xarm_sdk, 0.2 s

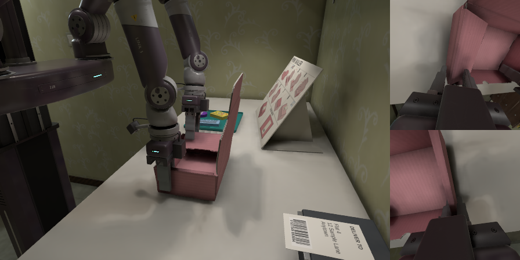R 433 -98 30, -1 -2 -100, 1 -100 2, 13. L 433 116 69, 0 -26 -97, 1 -97 26, 41. Base. Camera 647 -552 365, -27 89 -37, 96 28 -3
right.set_servo_cartesian([433.2, -97.7, 29.7, 178.7, 0.5, 0.4])
right.set_gripper_position(117)
left.set_servo_cartesian([433.0, 116.5, 69.2, 165.1, 0.2, 0.5])
left.set_gripper_position(368)
base.move(0.0, 0.0, 0.0)

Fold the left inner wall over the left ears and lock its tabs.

right.set_servo_cartesian([433.6, -97.8, 29.2, 177.9, 0.5, 0.6])
right.set_gripper_position(41)
left.set_servo_cartesian([433.7, 112.3, 56.7, 174.6, 0.2, 0.6])
base.move(-0.1, -0.1, 0.0)
